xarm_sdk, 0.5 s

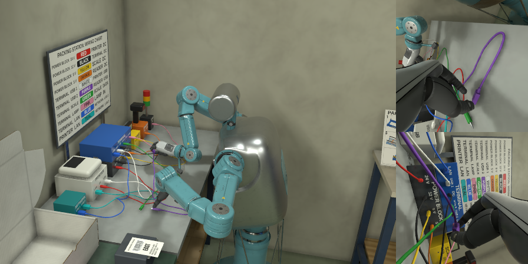R 522 -84 95, 67 -56 -49, 71 28 64, 5, tips 15 33 124, 15 60 126, 7 45 65. L 401 276 40, 47 1 -88, 13 99 8, 9, tips 15 -30 125, 16 -64 126, 6 -43 75. Base. Camera -3 1637 974, 16 -90 -40, -98 -19 4
right.set_servo_cartesian([521.8, -83.8, 95.1, 127.4, 36.1, 74.1])
right.set_gripper_position(41)
right.move_thumb(15.2, 32.8, 124.1)
right.move_index(15.5, 60.2, 125.8)
right.move_middle(6.8, 44.6, 65.1)
left.set_servo_cartesian([400.9, 275.8, 40.3, 175.1, 27.8, 170.3])
left.set_gripper_position(80)
left.move_thumb(15.4, -29.7, 124.7)
left.move_index(15.6, -64.2, 125.7)
left.move_middle(6.5, -43.3, 74.6)
base.move(0.0, 0.0, 0.0)

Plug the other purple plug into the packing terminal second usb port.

right.set_servo_cartesian([521.9, -83.8, 94.9, 127.4, 36.1, 74.1])
right.set_gripper_position(0)
right.move_thumb(16.5, 40.9, 122.0)
right.move_index(16.5, 52.6, 123.5)
left.set_servo_cartesian([400.3, 275.4, 24.9, 167.9, 26.4, 165.2])
left.set_gripper_position(110)
left.move_thumb(15.4, -27.3, 124.7)
left.move_index(15.4, -66.4, 125.8)
left.move_middle(6.5, -44.0, 74.4)
